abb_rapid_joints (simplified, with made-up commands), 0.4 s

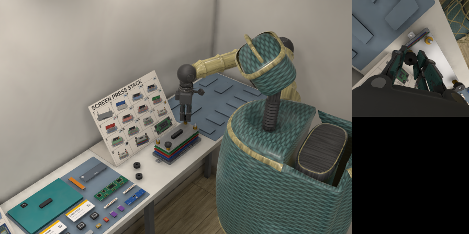R joints 107 72 72 130 93 85 -150, 552 -324 117, -1 0 -100, -45 89 0, 27. Torso joints 646. Base. Camera -268 1083 1306, 43 -68 -59, -85 -53 1
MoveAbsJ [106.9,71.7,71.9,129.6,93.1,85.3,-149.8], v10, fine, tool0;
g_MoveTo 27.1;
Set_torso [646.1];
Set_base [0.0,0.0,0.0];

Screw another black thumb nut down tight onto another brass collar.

MoveAbsJ [106.8,71.7,71.8,129.6,92.8,85.0,-149.8], v10, fine, tool0;
g_MoveTo 17.8;
